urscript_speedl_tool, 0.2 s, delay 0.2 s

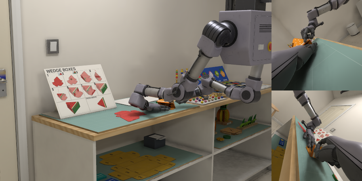R 259 470 2223, -59 81 7, -78 -54 -32, 0, tips 33 78 95, 26 107 122, 5 40 64, -11 37 59, -27 36 54. L 139 538 2130, 29 92 27, -67 39 -63, 30, tips 56 -104 74, 30 -143 97, 5 -154 102, -20 -145 97, -44 -122 86. Base. Camera 1297, 0 17 99, 100 0 0

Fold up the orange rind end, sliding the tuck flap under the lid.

speedl(in_tool([-0.085, -0.026, -0.051, 0.18, 0.34, 0.00]), a=5) # right
rq_move(255) # right
set_thumb([0.000, 0.000, 0.000]) # right
set_index([0.001, 0.016, -0.005]) # right
set_middle([0.000, 0.000, 0.000]) # right
set_ring([0.000, 0.000, 0.000]) # right
set_little([0.000, 0.000, 0.000]) # right
speedl(in_tool([0.000, -0.019, -0.046, 0.02, -0.01, 0.01]), a=5) # left
rq_move(188) # left
set_thumb([0.000, 0.000, 0.000]) # left
set_index([0.000, 0.000, 0.000]) # left
set_middle([0.000, 0.000, 0.000]) # left
set_ring([0.000, 0.000, 0.000]) # left
set_little([0.000, 0.000, 0.000]) # left
set_base([0.000, 0.000, 0.00])
